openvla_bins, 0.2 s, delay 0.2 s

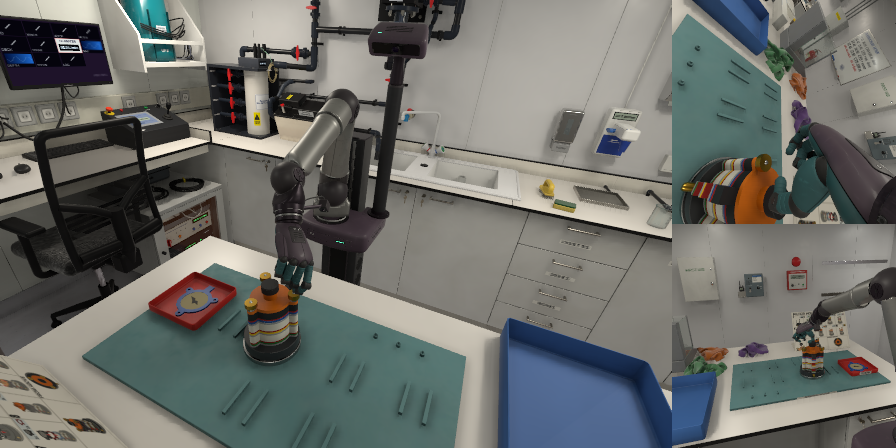R -104 136 704, -35 90 27, 55 43 -72, 20, tips 16 22 107, 17 72 107, 6 44 74, -10 41 66, -21 39 60. Base. Camera 661, 6 -88 -47

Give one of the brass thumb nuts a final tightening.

128 128 128 128 128 128 55 128 128 128 128 128 128 128 128 128 128 128 128 128 128 128 128 128 128
